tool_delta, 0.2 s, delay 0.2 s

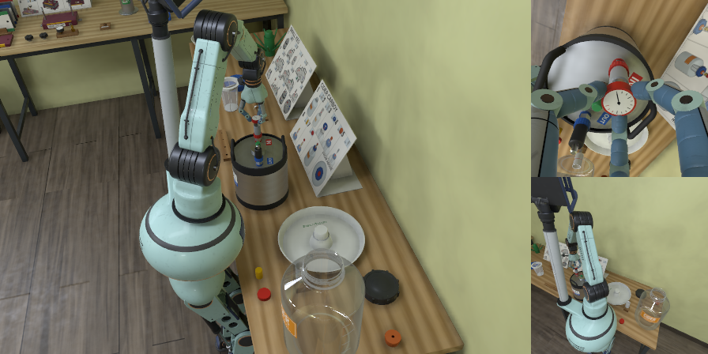R -102 1141 1575, 0 100 1, 100 0 9, 29, tips 0 -23 146, 19 11 146, -20 11 146. Base. Camera 1460, -4 67 74, 100 6 0

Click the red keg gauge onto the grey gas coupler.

R500500500500500500512t500492500i507504500m494504500
